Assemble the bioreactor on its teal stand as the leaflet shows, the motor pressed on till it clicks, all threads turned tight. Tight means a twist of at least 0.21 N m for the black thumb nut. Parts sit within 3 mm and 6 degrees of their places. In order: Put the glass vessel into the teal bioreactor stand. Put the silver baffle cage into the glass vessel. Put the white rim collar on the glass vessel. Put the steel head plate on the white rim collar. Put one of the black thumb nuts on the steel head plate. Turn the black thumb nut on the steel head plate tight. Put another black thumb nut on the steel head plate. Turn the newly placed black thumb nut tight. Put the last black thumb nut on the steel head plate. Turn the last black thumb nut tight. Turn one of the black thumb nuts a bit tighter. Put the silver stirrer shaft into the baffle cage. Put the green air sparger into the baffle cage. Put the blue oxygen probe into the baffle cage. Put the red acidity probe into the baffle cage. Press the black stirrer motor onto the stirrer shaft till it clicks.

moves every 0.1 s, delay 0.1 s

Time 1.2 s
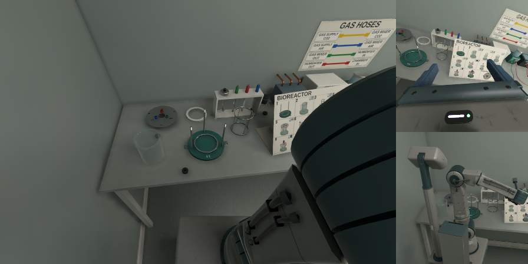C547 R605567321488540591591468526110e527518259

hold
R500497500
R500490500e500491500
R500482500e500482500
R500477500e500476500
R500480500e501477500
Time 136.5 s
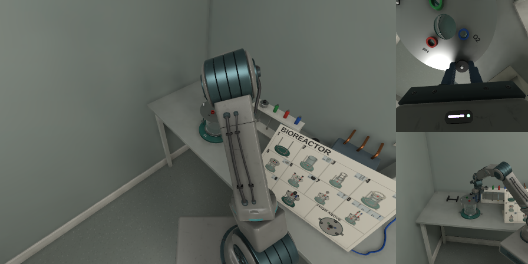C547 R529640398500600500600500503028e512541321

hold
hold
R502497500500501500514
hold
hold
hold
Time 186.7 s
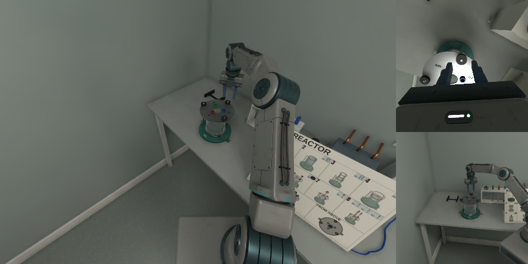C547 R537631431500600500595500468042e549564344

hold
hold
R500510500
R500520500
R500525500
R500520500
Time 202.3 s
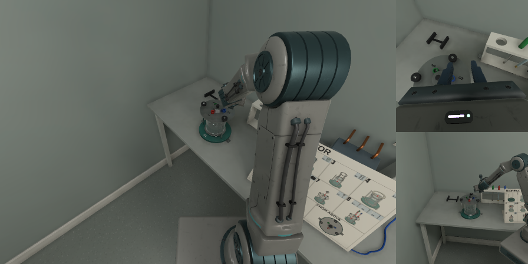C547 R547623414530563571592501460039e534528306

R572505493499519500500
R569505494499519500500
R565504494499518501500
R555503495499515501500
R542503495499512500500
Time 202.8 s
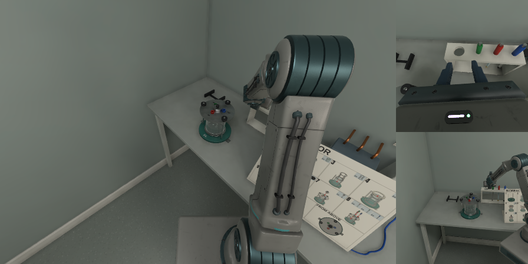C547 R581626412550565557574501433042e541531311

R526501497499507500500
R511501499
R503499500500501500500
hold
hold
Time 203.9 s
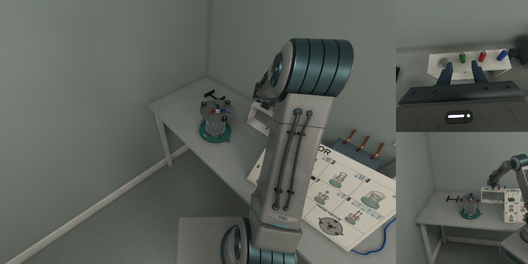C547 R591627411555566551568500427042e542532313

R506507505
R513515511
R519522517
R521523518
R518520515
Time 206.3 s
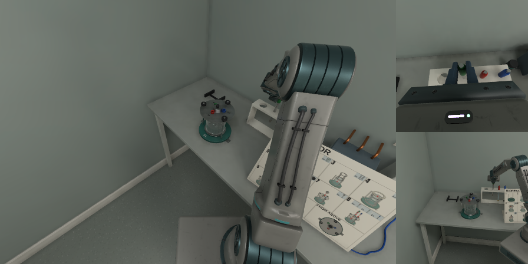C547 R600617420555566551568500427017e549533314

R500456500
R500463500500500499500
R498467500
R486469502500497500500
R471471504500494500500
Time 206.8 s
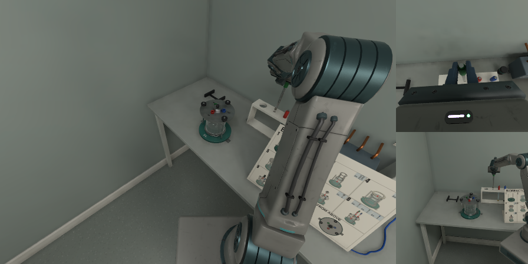C547 R600597420555566551568500427017e549529306

R454475506501491500500
R440481508501489500500
R433487509500487500500
R432491508500487500500
R432496508500487500500
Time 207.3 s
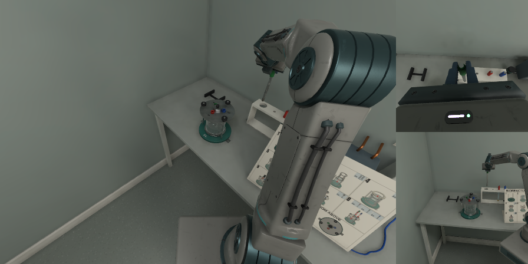C547 R573587423545566561580500440017e543526301

R431500509500487500500
R431504509500487500500
R432509509500487500500
R437514508500487500500
R444516507500488500500
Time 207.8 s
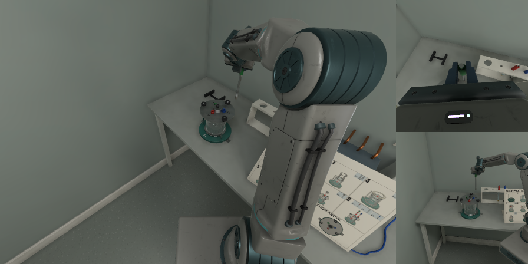C547 R539588427531565569591500459017e537526302

R456514505500491500500
R469510503500494500500
R484505502500497500500
R495502501
hold
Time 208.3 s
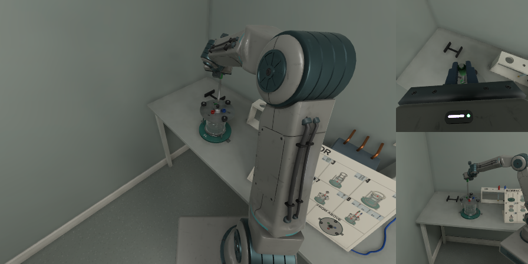C547 R522594428523565572595500470017e534527305

hold
hold
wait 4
R496507501
R493514503
R493519503
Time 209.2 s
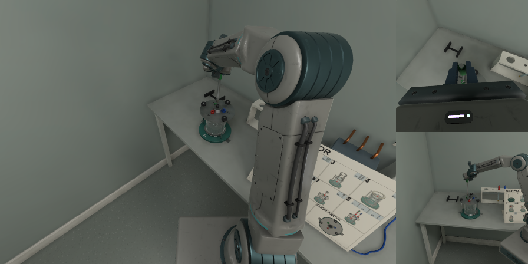C547 R521596429523566572595500470017e533528307

R498517501
R500511499
R501504500500499500500
R500500500
hold
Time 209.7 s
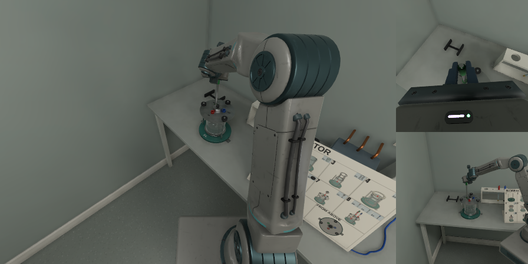C547 R520601429522566572596500471017e532529308

hold
R500513500
R500529500e499506511
R500546501
R500554501
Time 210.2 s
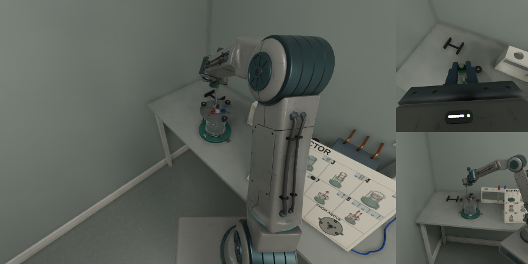C547 R520611429522565572596500471017e532531312

R500555500
R500549499
R500537499
R500527500
R500514500
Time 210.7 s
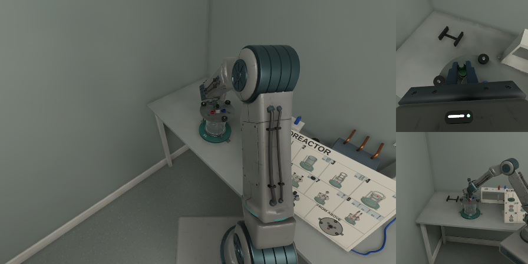C547 R520633429522565572596499471017e527538321

hold
hold
R499504500499500501510
R499504500499500501509
R500500500
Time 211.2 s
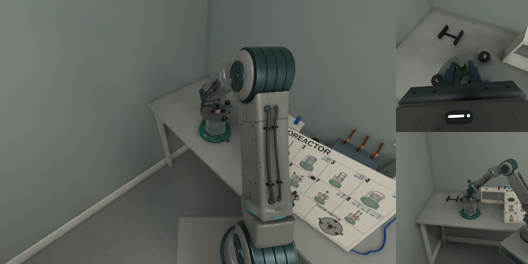C547 R520635429522565572596500471026e527538322

R499489494
R498477489
R500462485500501500500
R507455483499502500504
R528460480499506500500
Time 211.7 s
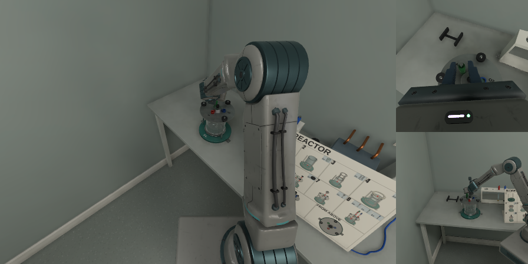C547 R520622424523566572595500470026e529532312

R549472478499510501507
R562482476499513501500
R564485476499513501503
R564490475498513501500
R564494475498513501504
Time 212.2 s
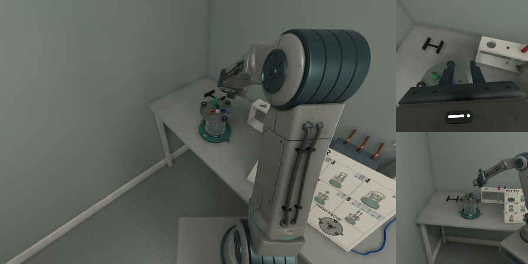C547 R545612414534567566589501454036e534526301

R565498476499513501500
R564500476499513500500
R564504475499513500500
R563509475499513501500
R562517476499513501500
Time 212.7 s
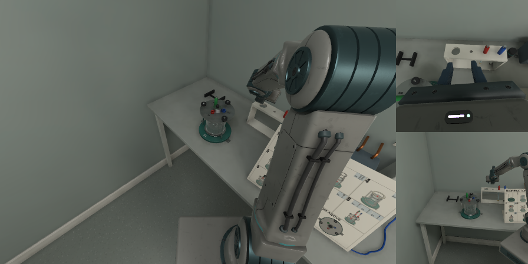C547 R581612401548569555575501434040e541523295

R560523477498513501503
R554526479498512501500
R548525481499511500500
R538521484500509500500
R527515489500506500500
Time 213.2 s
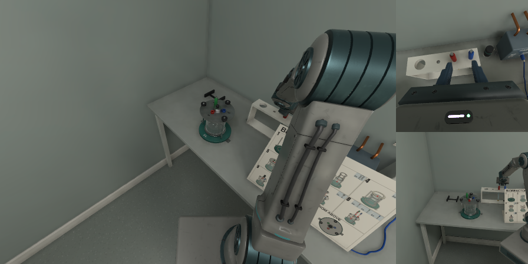C547 R607624391557570543560500420043e547527302

R514508494
R505502498500501500500
hold
hold
hold
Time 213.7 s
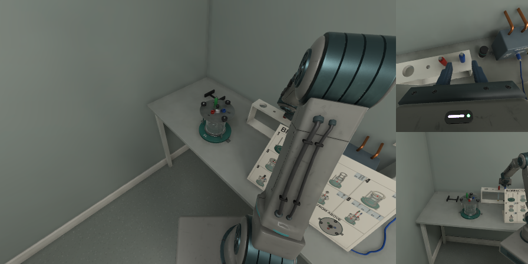C547 R610626390557571541558500419043e548527303

hold
hold
R499500500
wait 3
R507508505
R513516509
R520524514
R521524515e515517525
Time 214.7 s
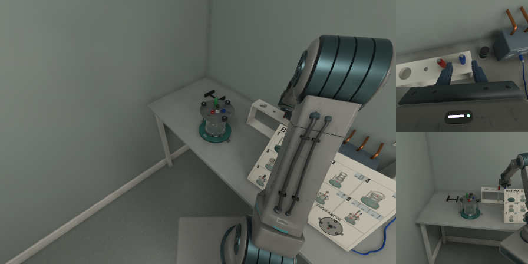C547 R614631393557571541558500419043e550531309

R519521512e514516522
R514516509
R507509506
hold
hold
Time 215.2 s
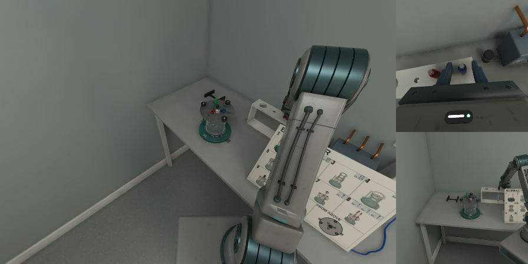C547 R620639397557571541558500419043e554536317

R500499499500500500467
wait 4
R500500500500500500492
hold
hold
R500488500
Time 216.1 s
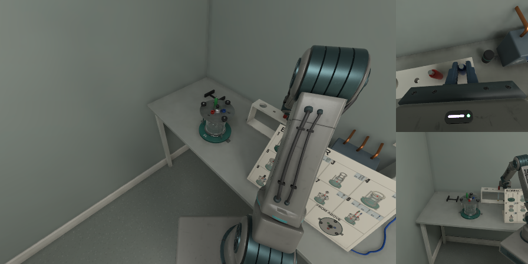C547 R621638397557571541558500419017e554536317

R500476500
R500461500
R500454500500500500500
R499447500
R499446499
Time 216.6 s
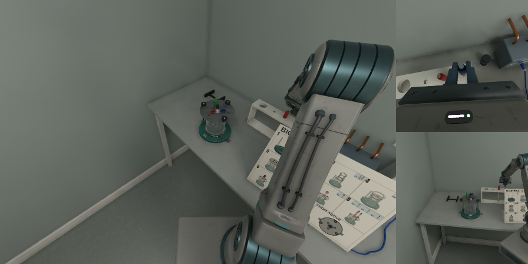C547 R620623397557571541558500419017e555530306

R500450499
R500457500
R500463500
R497467501
R483474504500496499500
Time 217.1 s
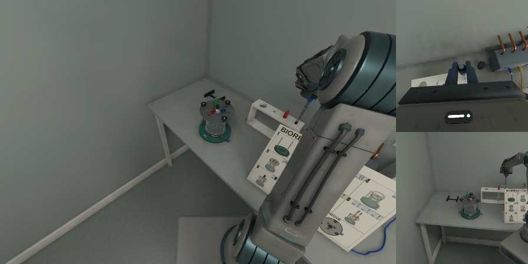C547 R620600397557571541558500419017e554525296

R465480509500492499500
R445489514500488500500
R433496517500486500500
R427501519500485500500
R426501519500484500500
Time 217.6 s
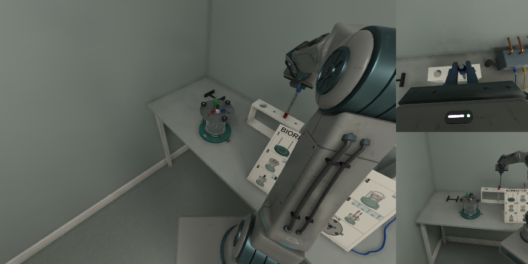C547 R597594403550571550571500430017e547522291

R426501518500484500500
R426501518500484500500
R426501518500484500500
R427501518500484501500
R430501517500484501500
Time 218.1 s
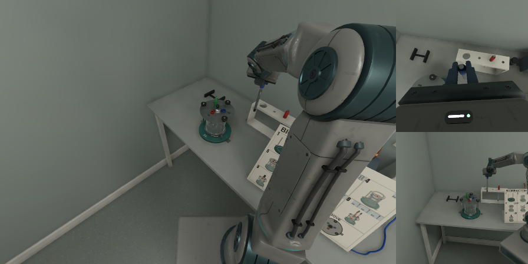C547 R560594411535571562588499452017e541522292

R434501516500485500500
R447500512500488500500
R462500509500492500500
R481500504
hold
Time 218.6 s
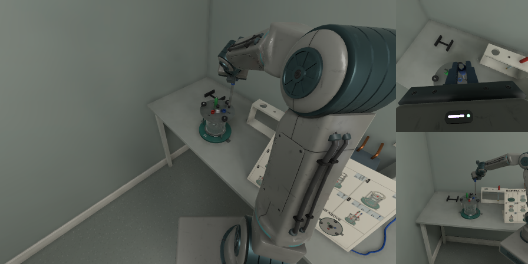C547 R534594417522571567595500469017e539523295

hold
hold
hold
hold
R501499500
hold
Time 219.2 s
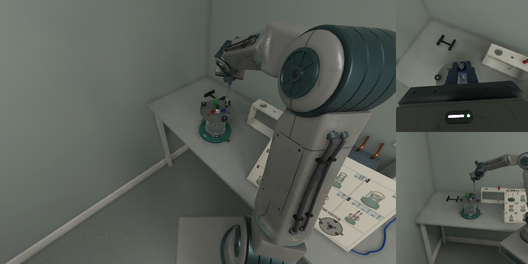C547 R533595417521571567595500470017e538523296

hold
hold
R496506500
R492512501
R492516502500499500500
R496515501
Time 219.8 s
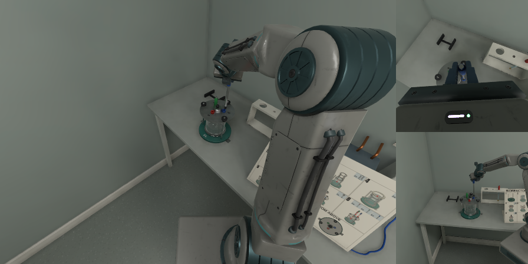C547 R530598418521571568596500471017e538524297

R500510499
R501504499
hold
hold
R500513500
R500528500
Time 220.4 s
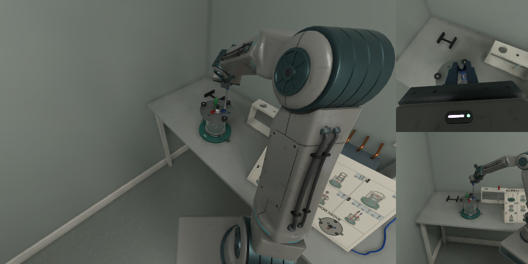C547 R530601417521571568596500471017e538524298

R500546501
R500554501e496512524
R500555500
R500549500
R500537499
